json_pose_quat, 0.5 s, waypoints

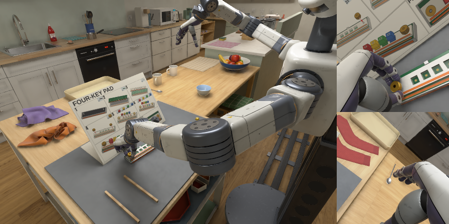R 616 -108 402, 0 0 -100, 100 0 0, 96, tips 15 -12 123, 21 106 124, 4 106 125, -13 107 122, -28 104 102. L 587 429 48, 0 0 -100, -99 13 0, 16, tips 16 -32 124, 23 -63 125, 6 -62 125, -10 -42 56, -22 -42 51. Base. Camera 99 828 633, 49 -70 -53, -83 -56 -3
{"right": {"position": [0.616, -0.108, 0.402], "rotation": [0.000, -0.707, -0.707, 0.000], "gripper": 0.096, "thumb": [0.015, -0.012, 0.123], "index": [0.021, 0.106, 0.124], "middle": [0.004, 0.106, 0.125], "ring": [-0.013, 0.107, 0.122], "little": [-0.028, 0.104, 0.102]}, "left": {"position": [0.587, 0.429, 0.048], "rotation": [0.002, 0.660, -0.752, 0.001], "gripper": 0.016, "thumb": [0.016, -0.032, 0.124], "index": [0.023, -0.063, 0.125], "middle": [0.006, -0.062, 0.125], "ring": [-0.010, -0.042, 0.056], "little": [-0.022, -0.042, 0.051]}, "base": [0.000, 0.000, 0.000]}

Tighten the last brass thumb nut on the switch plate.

{"left": {"position": [0.587, 0.427, 0.048], "rotation": [0.002, 0.890, -0.455, 0.001], "gripper": 0.020, "thumb": [0.016, -0.030, 0.124], "index": [0.024, -0.064, 0.125], "middle": [0.006, -0.065, 0.125], "ring": [-0.010, -0.041, 0.057], "little": [-0.022, -0.041, 0.052]}}
